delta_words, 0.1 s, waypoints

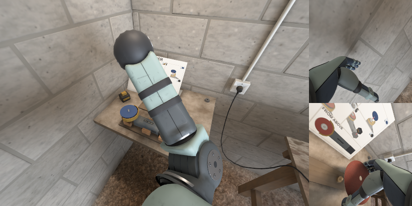R 77 511 517, 9 98 -15, 76 2 64, 81, tips 13 -14 101, 18 94 101, 4 90 104, -10 88 102. L -464 375 55, -6 100 -1, 85 5 -52, 81, tips 13 11 103, 18 -89 104, 3 -90 105, -10 -90 102. Base. Head -58 45. Camera 629, 0 70 71, 100 0 0

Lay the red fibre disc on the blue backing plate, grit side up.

R left 32 up 27 near 7 tipaway 1 cw 3 tipright 1 close 2t500503501i500496502m500499501r500498500 L right 0 tipaway 0 B500500500 E503500
